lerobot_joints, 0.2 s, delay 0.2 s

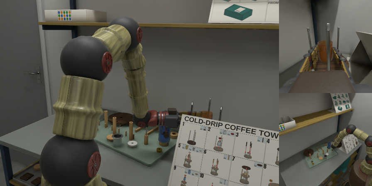R joints 8 21 44 91 -106 83 157, 577 -348 1015, 16 -99 0, -99 -16 1, 52. Torso joints 182. Base. Camera -361 -225 1397, 94 17 -28, 19 -98 2
{"j1.pos": 8.5, "j2.pos": 20.9, "j3.pos": 44.0, "j4.pos": 91.4, "j5.pos": -106.4, "j6.pos": 83.2, "j7.pos": 157.4, "grip.pos": 39, "t1.pos": 182.4, "forward.pos": 0.0, "left.pos": 0.0, "turn_left.pos": 0.0}

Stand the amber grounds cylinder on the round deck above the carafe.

{"j1.pos": 8.4, "j2.pos": 21.6, "j3.pos": 44.3, "j4.pos": 91.0, "j5.pos": -106.4, "j6.pos": 83.4, "j7.pos": 157.8, "grip.pos": 32, "t1.pos": 182.4, "forward.pos": 0.1, "left.pos": -0.1, "turn_left.pos": 0.0}
